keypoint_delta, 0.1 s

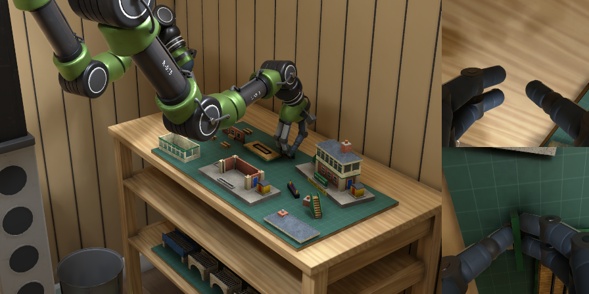R 179 827 1685, -7 100 -5, -80 -9 -59, 2, tips 0 -9 145, 12 10 146, -12 11 146. L -131 770 1954, 0 100 0, 83 0 -56, 18, tips 0 18 145, 12 -17 147, -12 -17 147. Base. Camera 862, -1 44 90, 100 1 0

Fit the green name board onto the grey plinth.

R483469483496499498503500504t500505497i500495499m500495498 L500500500496500503503500498t500499500i500500500m500500500 B500500500
